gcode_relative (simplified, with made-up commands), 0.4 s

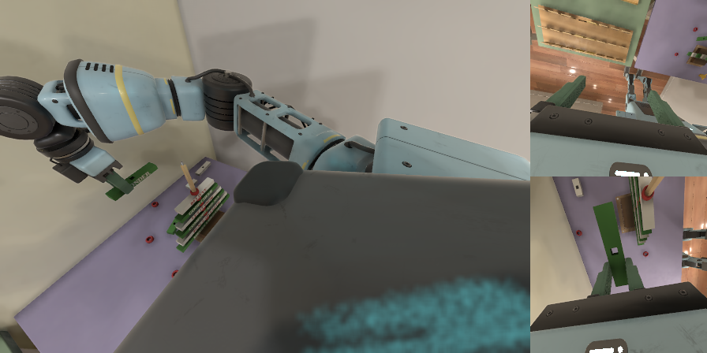R 556 -169 303, 1 -16 -99, -100 -3 0, 24. L 372 344 610, 0 0 -100, 0 -100 0, 110. Base. Head -63 45. Camera 116 -72 622, 32 -63 -71, -89 -46 0

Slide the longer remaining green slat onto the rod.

T1 G91 G1 X-39.7 Y-53.5 Z41.8 A0.8 B-0.2 C-1.3 S12.0
